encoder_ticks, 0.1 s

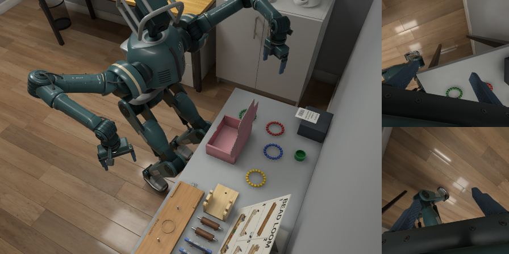R joints 44 128 -53 132 -71 71 -138, 222 -451 80, 1 0 -100, -52 -85 0, 104. L joints 129 59 -118 98 -70 94 -76, 448 328 161, 0 0 -100, 93 -36 0, 104. Torso joints 265. Base. Camera 916 -746 1127, -43 45 -78, 77 63 -6
2553,3505,1450,3553,1239,2858,474,104,3512,2718,711,3165,1250,3115,1188,104,265,0,0,2048

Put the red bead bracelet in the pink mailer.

2553,3505,1451,3554,1239,2858,474,104,3512,2719,711,3165,1250,3115,1188,104,265,26,-31,2050
